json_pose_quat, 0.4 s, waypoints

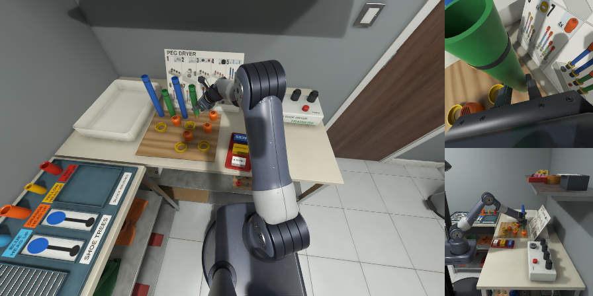R 648 294 89, 28 65 -71, 92 -40 0, 31. Base. Head 0 56. Camera 13 154 643, 56 0 -83, 0 -100 0
{"arm": {"position": [0.648, 0.294, 0.089], "rotation": [0.209, -0.773, -0.507, -0.319], "gripper": 0.031}, "base": [0.000, 0.000, 0.000], "head": [0.000, 0.978]}

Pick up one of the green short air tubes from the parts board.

{"arm": {"position": [0.665, 0.241, 0.129], "rotation": [0.193, -0.797, -0.469, -0.329], "gripper": 0.000}}
